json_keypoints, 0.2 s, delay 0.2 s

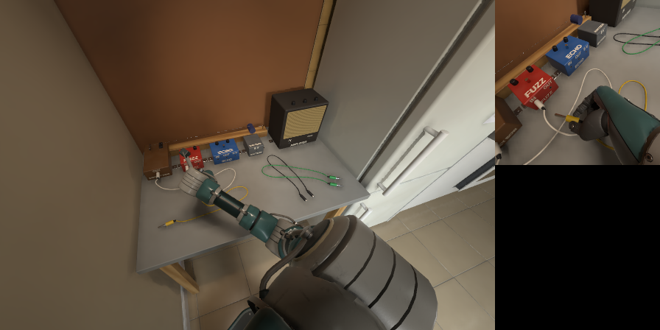R 595 -259 61, 64 21 -74, -7 -94 -33, 1, tips 15 36 125, 16 59 126, 7 45 63, -10 43 56, -22 42 51. Base. Head -46 47. Camera 108 -60 684, 47 -49 -74, -72 -69 0
{"arm": {"points": [518.7, -284.1, 150.2, 595.9, -249.0, 64.7, 594.4, -269.0, 57.7], "thumb": [15.4, 35.7, 124.6], "index": [15.6, 59.0, 125.9], "middle": [6.8, 45.0, 62.7], "ring": [-10.1, 43.4, 55.8], "little": [-21.8, 41.5, 51.1]}, "base": [0.0, 0.0, 0.000], "head": [-0.804, 0.824]}

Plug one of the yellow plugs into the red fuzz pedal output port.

{"arm": {"points": [528.7, -300.8, 140.1, 615.0, -284.6, 57.7, 608.3, -301.7, 49.8], "thumb": [16.5, 44.8, 122.2], "index": [17.1, 49.8, 122.9], "middle": [6.7, 44.2, 63.2], "ring": [-10.2, 43.1, 55.7], "little": [-21.4, 41.5, 51.2]}, "base": [0.1, -0.1, 0.000]}
